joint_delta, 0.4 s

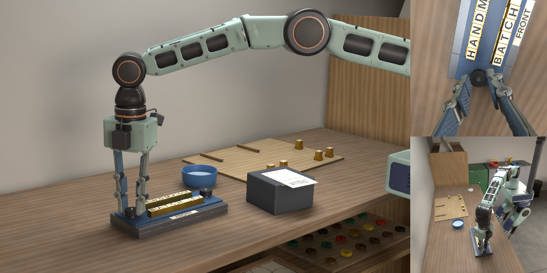R joints -52 70 3 39 -3 72 114, 444 554 861, 0 0 -100, -87 -50 0, 28. Torso joints 352. Base. Camera -522 1166 1298, 74 -62 -25, -64 -77 2

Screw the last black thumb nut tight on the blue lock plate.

R497499492500508501550490 B500500500
